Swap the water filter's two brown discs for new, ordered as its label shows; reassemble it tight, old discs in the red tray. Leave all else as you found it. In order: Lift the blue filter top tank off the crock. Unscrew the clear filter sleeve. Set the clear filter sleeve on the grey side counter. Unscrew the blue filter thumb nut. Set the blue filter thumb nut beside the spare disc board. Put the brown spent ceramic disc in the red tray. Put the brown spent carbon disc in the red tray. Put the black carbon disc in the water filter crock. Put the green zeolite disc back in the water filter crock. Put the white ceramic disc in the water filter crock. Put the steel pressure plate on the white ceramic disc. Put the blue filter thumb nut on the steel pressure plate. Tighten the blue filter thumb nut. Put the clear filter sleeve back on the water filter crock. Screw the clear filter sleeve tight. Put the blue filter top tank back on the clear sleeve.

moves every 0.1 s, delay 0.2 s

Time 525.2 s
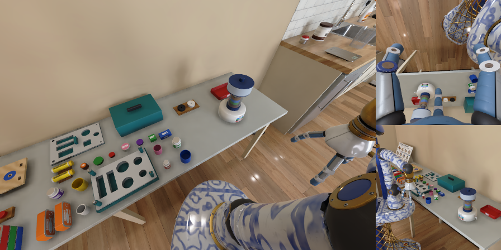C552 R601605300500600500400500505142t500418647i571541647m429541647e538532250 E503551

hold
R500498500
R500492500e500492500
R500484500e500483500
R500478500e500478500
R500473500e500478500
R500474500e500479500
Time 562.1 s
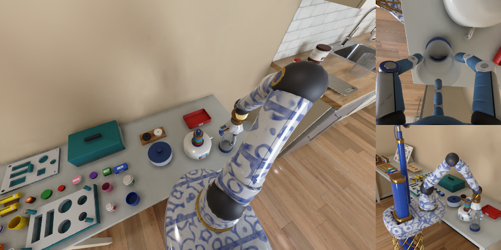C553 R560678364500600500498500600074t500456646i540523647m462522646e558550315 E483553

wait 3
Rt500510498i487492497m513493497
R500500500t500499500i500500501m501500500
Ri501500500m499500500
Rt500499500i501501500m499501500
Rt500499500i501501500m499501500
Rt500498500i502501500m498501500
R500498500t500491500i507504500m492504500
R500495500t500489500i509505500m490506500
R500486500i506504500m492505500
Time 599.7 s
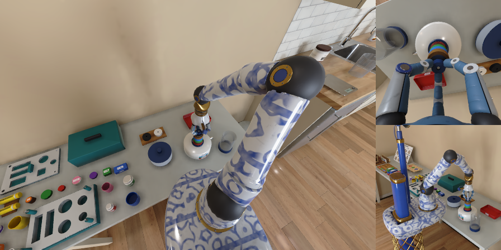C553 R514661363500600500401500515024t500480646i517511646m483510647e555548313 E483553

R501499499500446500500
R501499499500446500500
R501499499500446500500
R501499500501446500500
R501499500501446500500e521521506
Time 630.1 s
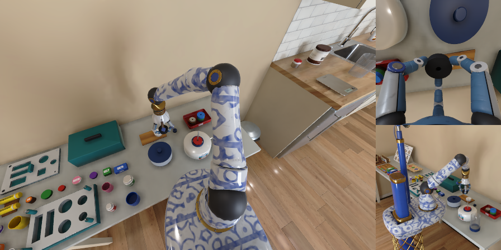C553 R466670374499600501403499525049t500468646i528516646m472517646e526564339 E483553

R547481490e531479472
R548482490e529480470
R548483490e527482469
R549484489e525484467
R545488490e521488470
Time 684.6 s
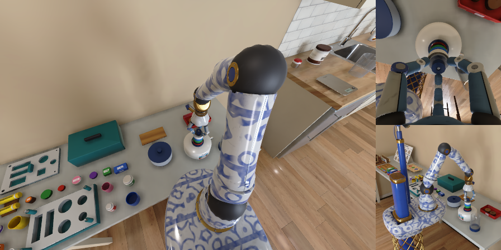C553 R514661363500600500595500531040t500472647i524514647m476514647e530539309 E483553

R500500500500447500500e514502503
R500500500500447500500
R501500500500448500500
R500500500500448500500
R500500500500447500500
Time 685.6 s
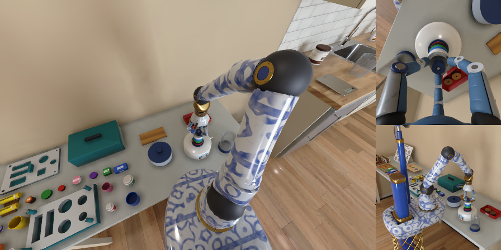C553 R514661363500600500433500574040t500472647i524514647m476514647e544543311 E483553

R500500500500448500500e521510505
R500500500500448500500
R501500500500447500500
R500500500500447500500
R500499500500448500500e522515505
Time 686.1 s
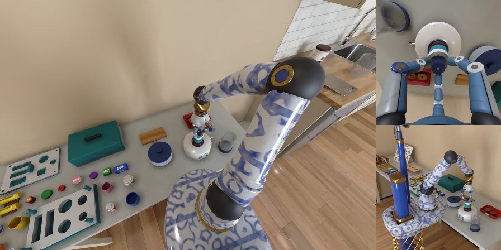C553 R514661363500600500403500475040t500472647i524514647m476514647e556549314 E483553

R500499500500448500500
R500500500501448501500
R500500500501447501500
R500500500500447500500
R500500500500448499500
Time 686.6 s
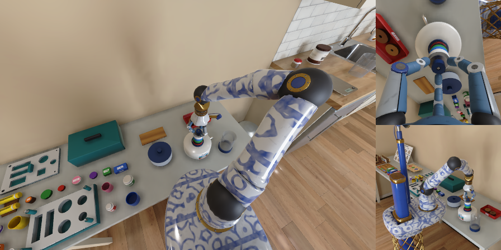C553 R515661364500600500468500405040t500472647i524514647m476514647e568557317 E483553

R500500500500448500500e518521507
R500500500500448500500
R501500500501449500500
R500500500501463500500
R500500500500484500500
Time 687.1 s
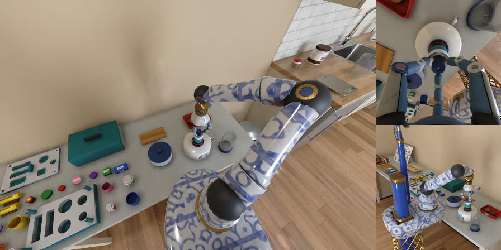C553 R514661364500600500554500416040t500472647i524514647m476514647e575566320 E483553

hold
hold
R500500499500502500500t500502500i499499500m501499500
R500500500500503500500t500506500i495497500m504497500
hold
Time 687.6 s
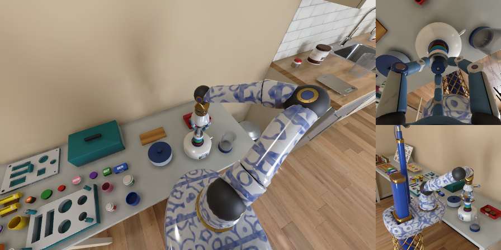C553 R515661364500600500578500438040t500472647i524514647m476514647e577569321 E483553

R500500500500501500500t500506500i495497500m505497500
Rt500506500i495497500m505498500
R500500500500502500500t500506500i495497500m505498500
R500500500500509500500t500501499i495497499m500500499
R500500500500517500500t500505498i496498498m504497498
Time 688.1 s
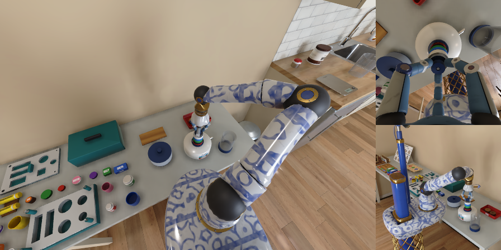C553 R515661364500600500576500435027t500479648i518511647m481511647e577569321 E483553

R500500499500527500500t500509496i491495495m510493495e495493498
R500500500500536500500t500511495i489494494m512492494
R500500500499545500500t500511495i488494494m512492494
R500499500499550500500t500512495i486493493m513491493
R500499499500552500500t500513494i485492492m514490492
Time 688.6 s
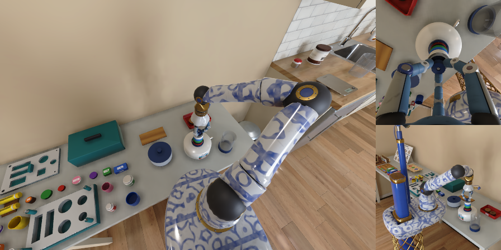C553 R514661364500600500545500411025t500481647i517510647m482511647e574565320 E483553

R500500499500553500500i484491492m515489492e483482494
R500500500500553500500
R500499500500553500500i484492492
R500499500499552500500
R499500500499552500500e481487495
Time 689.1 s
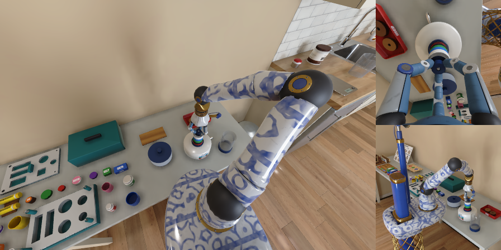C553 R515661364500600500452500412024t500481647i517510646m482511646e565555317 E483553

R500500500500553500500
R500499500500553500500
R500500501500552500500
R500500501500552500500e483492497
R500500501499552500500
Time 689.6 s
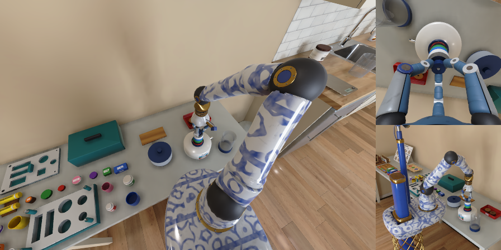C553 R515661363500600500400500503024t500481647i517510646m483511646e551546313 E483553

R500500501499552500500
R500500501500553500500
R500500501500553500500
R500500501500553500500
R500500501500552500500e488497498
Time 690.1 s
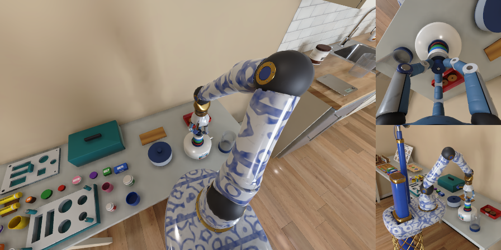C553 R514661363500600500439500579024t500481647i517510647m483510646e543543312 E483553

R501500501500552500500m513490493
R501500501500553500500
R501500500500553500500
R501500500500552500500
R501500500499552500500
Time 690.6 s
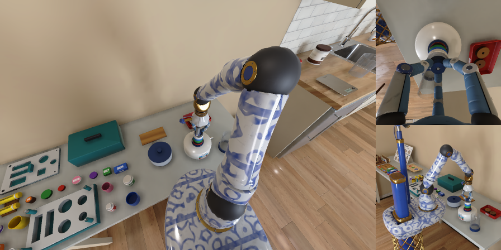C553 R514661364500600500533500594024t500480647i517509646m482510646e536541310 E483553

R501500500499552500500e492499499
R501500500500552500500
R501500500500553500500
R501500500500553500500
R500500500500553500500
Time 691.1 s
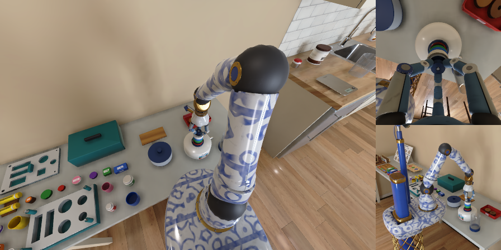C553 R514661364500600500599500514024t500480647i517509646m482510646e529539309 E483553

R500500500500553500500
R500500500500552500500e493499500
R500500500499552499500
R500500500499549500500
R500500500500531500500
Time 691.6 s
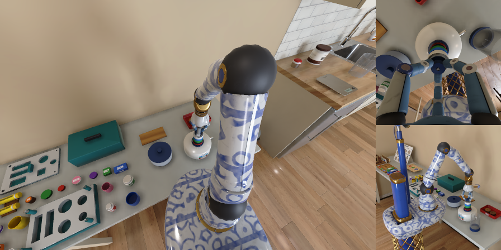C553 R514661364500600500573501432024t500480647i516510646m482510647e524539308 E483553

hold
Rt500512495i487493493m513492493
Rt500510496i490494495m511493495
Rt500507497i492495496m508495496
R500500500500499500500t500502499i497498499m503498499
R500500500500497500500t500499500i500500499m499500500
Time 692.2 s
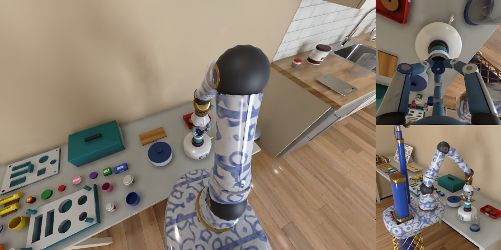C553 R514661363500600500534500406024t500481647i516510646m482510647e522539308 E483553

R500500500500497500500t500499500i501500500m499500500
R500500500500497500500t500498500i501501500m499501500
R500500500500492500500t500498500i502501500m498501500
R500500500500485500500t500494500i505503500m496503500
R500500500500475500500i506503500m496503500
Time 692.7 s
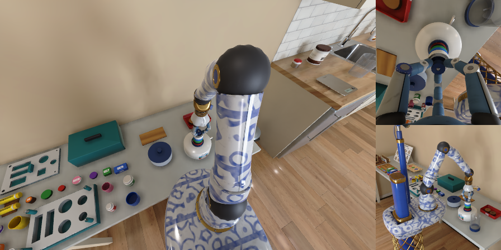C553 R514661363500600500538500407028t500478647i518511647m480511647e522539308 E483553

R500500500500465500500i505502500
R500500500500456500500
R500500500501450500500
R500499500501448500500
R500499499500447500500
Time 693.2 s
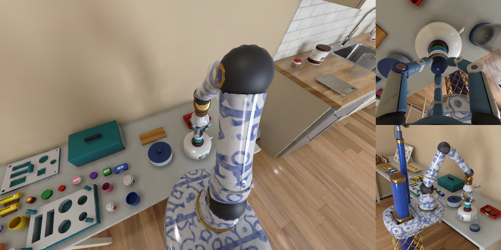C553 R514662363500600500586500448040t500472647i524514647m475514647e525539309 E483553

R500500500500447500500
R501500500500448500500
R501500500500448500500e513502502
R500500500500447500500
R500500500500447500500
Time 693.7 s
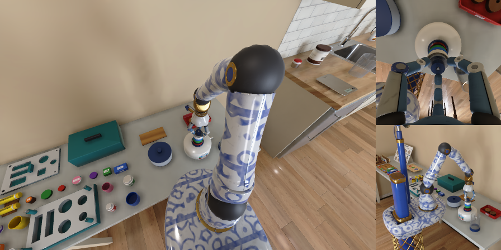C553 R514661363500600500594500535040t500472647i524514647m475514647e529540309 E483553

R500500500500448500500
R500500500500447500500
R500500500500447500500
R500500500500448500500e515504503
R500500500500448500500
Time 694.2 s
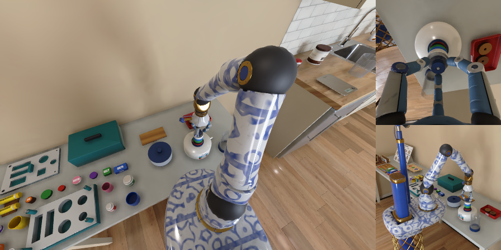C553 R514661364500600500522500598040t500472647i524514647m475514647e535541310 E483553

R500499500500447500500
R500500499500447500500
R500500500500447500500e518507504
R500500500500448500500
R500500500500448500500
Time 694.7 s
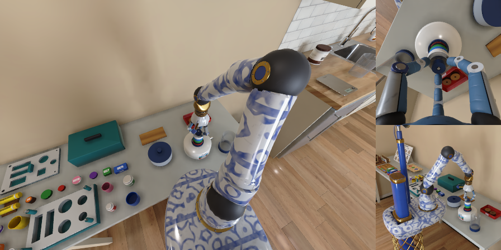C553 R514661363500600500430500572040t500472647i524514647m475514647e543543311 E483553

R500500500500447500500
R500500500500447500500e521510505
R500500500500448500500
R500500500501448500500
R500500500501447500500
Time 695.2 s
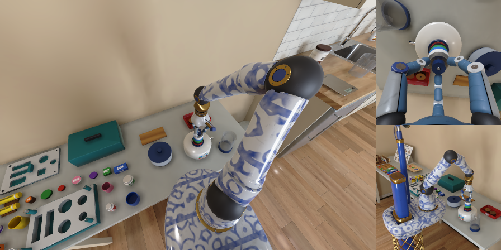C553 R514661363500600500402500481040t500472647i524514647m475514647e553547314 E483553

R500500499500447500500e523517506
R500500500500448500500
R500500500500447500500
R500500500500448500500
R500500500500448500500
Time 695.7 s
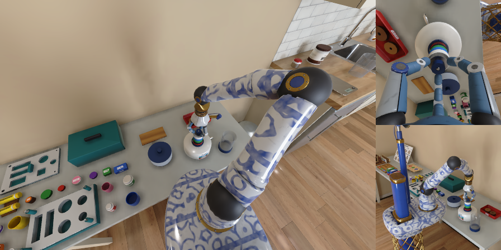C553 R515661364500600500472500404040t500472647i524514647m475514647e567557317 E483553

R500499500501447500500
R500499500501447501500e518521506
R500500500500451500500
R500501501500470500500
R499500500500489500500
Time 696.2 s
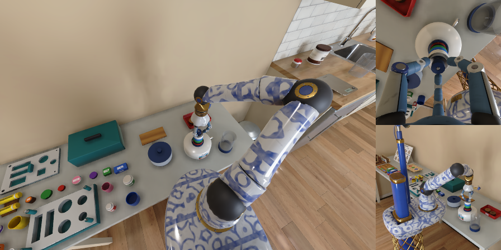C553 R515661364500600500557500418040t500472647i524514647m475514647e574565320 E483553

hold
hold
R500500500500502500500t500504500i498498500m503498500
R500500500500504500500t500506500i496497500m505497500
Rt500506500m505497500
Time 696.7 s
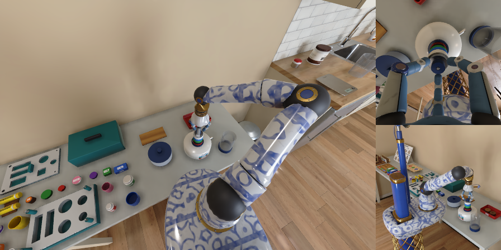C553 R515661364500600500578500437040t500472647i524514647m475514647e576568321 E483553

Rt500506500i495498500m505497500
Rt500506500i495498500m505497500
R500500500500502500500t500501500i495498500m505497500
R500500500500509500500t500500499i495497500m501500499
R500500500500517500500t500506497i496497498m506497497
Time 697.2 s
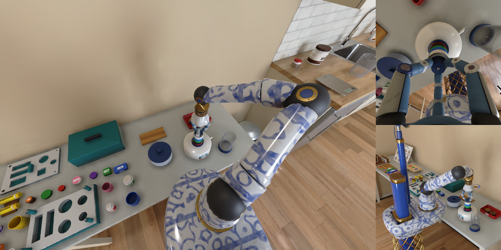C553 R515661364500600500575500434027t500479648i519511647m481511647e576568321 E483553

R500500500500527500500t500512495i491495495m511493494
R500500499500537500500t500512496i489495494m512491494e491489496
R500500499500545500500
R500500499499550500500t500512496i487494494m512490494
R500500500499552500500t500513494i486493493m514490492
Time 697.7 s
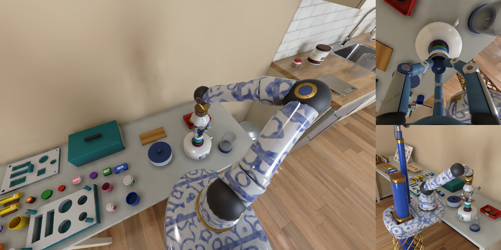C553 R515661364500600500544500410024t500480647i518510647m483511647e573563319 E483553

R500500500500553500500t500515493i485493492m515489491
R500500499500553500500
R500500499499553500500t500514494i485492492e482486495
R500500500499553500500
R500500500500552500500
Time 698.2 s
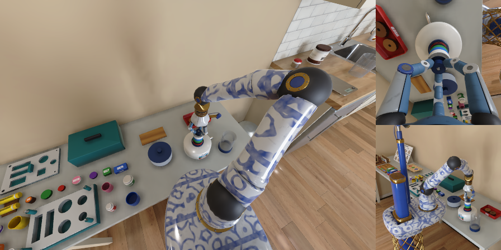C553 R515661363500600500442500419024t500481647i517510646m482510647e561552315 E483553

R500500500500552500500
R500500500499552500500
R500500500499552500500e483492497
R500500500500553500500
R500500500500553500500
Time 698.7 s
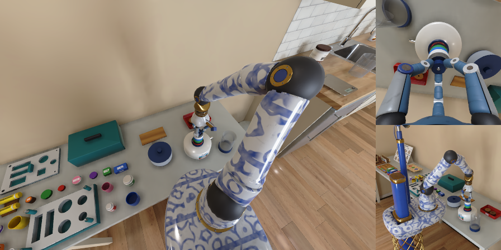C553 R515661363500600500400500494024t500481647i517510646m482511647e551546313 E483553

R500500500500553500500
R500500501500553500500
R500500501500552500500e488496499
R500500501500552500500
R501500500500552500500i484493492m514488492
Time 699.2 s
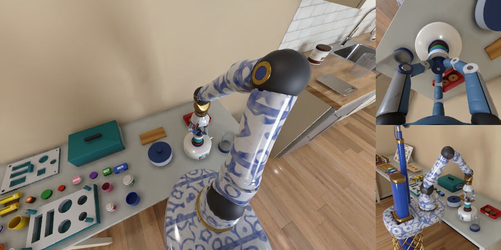C553 R514661363500600500449500586024t500481647i517510646m483511647e540542311 E483553

R501500500500553500500
R501500501500553500500
R501500501500552500500
R501500500500553500500
R501500500500553500500e492499498
